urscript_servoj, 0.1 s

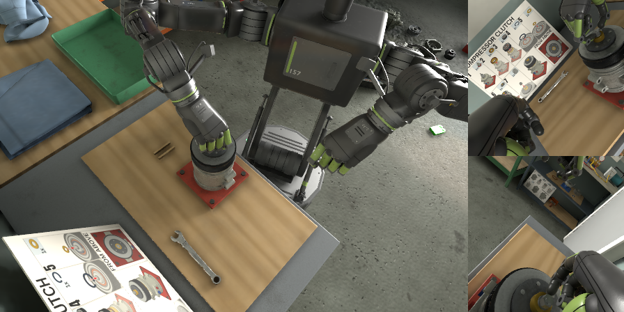R joints 110 55 -89 100 120 -71 -24, 453 -168 194, -1 1 -100, 32 95 0, 11, tips 18 28 106, 17 66 107, 6 44 74, -10 40 66, -21 39 60. L joints 121 46 -88 112 101 -71 31, 425 94 245, 0 -1 -100, -77 64 -1, 21, tips 16 -22 106, 17 -72 108, 6 -44 74, -10 -40 66, -21 -39 59. Torso joints 282. Camera 811 -13 799, -49 -13 -86, -37 93 7
servoj([1.9156, 0.9534, -1.5463, 1.7426, 2.0972, -1.2412, -0.4202]) # right
rq_move(225) # right
set_thumb([0.018, 0.028, 0.106]) # right
set_index([0.017, 0.066, 0.107]) # right
set_middle([0.006, 0.044, 0.074]) # right
set_ring([-0.010, 0.040, 0.066]) # right
set_little([-0.021, 0.039, 0.060]) # right
servoj([2.1142, 0.8077, -1.5391, 1.9611, 1.7672, -1.2360, 0.5432]) # left
rq_move(199) # left
set_thumb([0.016, -0.022, 0.106]) # left
set_index([0.017, -0.072, 0.108]) # left
set_middle([0.006, -0.044, 0.074]) # left
set_ring([-0.010, -0.040, 0.066]) # left
set_little([-0.021, -0.039, 0.059]) # left
set_torso([0.282])

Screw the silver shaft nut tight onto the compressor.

servoj([1.9023, 0.9413, -1.5330, 1.7150, 2.1291, -1.2696, -0.4913]) # right
set_index([0.017, 0.065, 0.107]) # right
set_middle([0.006, 0.043, 0.074]) # right
set_ring([-0.010, 0.041, 0.065]) # right
servoj([2.1156, 0.8081, -1.5384, 1.9634, 1.7679, -1.2367, 0.5450]) # left
rq_move(198) # left
set_thumb([0.016, -0.021, 0.106]) # left
set_index([0.017, -0.073, 0.108]) # left
set_middle([0.006, -0.044, 0.073]) # left
set_little([-0.022, -0.039, 0.059]) # left
